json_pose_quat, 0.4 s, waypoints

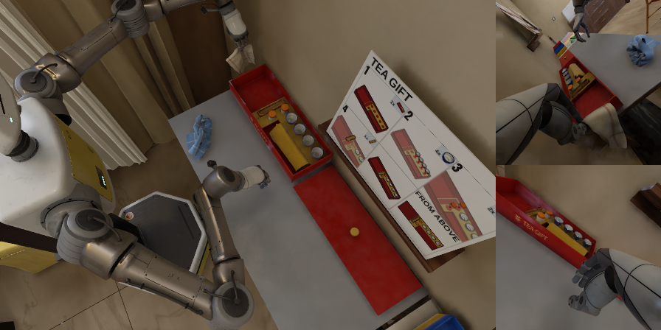R 545 -205 113, 0 0 -100, 100 1 0, 24, tips 15 31 134, 25 71 135, 6 71 135, -12 71 132. L 785 333 168, 14 0 -99, 0 100 0, 0, tips 17 -43 133, 18 -59 134, 7 -49 68, -11 -47 60. Base. Camera 402 -562 1169, 14 37 -92, 88 -48 -6
{"right": {"position": [0.545, -0.205, 0.113], "rotation": [0.000, 0.705, 0.710, 0.001], "gripper": 0.024, "thumb": [0.015, 0.031, 0.134], "index": [0.025, 0.071, 0.135], "middle": [0.006, 0.071, 0.135], "ring": [-0.012, 0.071, 0.132]}, "left": {"position": [0.785, 0.333, 0.168], "rotation": [0.068, 0.000, 0.998, -0.001], "gripper": 0.000, "thumb": [0.017, -0.043, 0.133], "index": [0.018, -0.059, 0.134], "middle": [0.007, -0.049, 0.068], "ring": [-0.011, -0.047, 0.060]}, "base": [0.000, 0.000, 0.000]}

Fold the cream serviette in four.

{"right": {"position": [0.545, -0.206, 0.113], "rotation": [0.003, 0.705, 0.710, 0.004], "gripper": 0.025, "index": [0.024, 0.071, 0.135]}, "left": {"position": [0.785, 0.334, 0.168], "rotation": [0.069, 0.000, 0.998, 0.000], "thumb": [0.018, -0.055, 0.128], "index": [0.020, -0.047, 0.129]}}
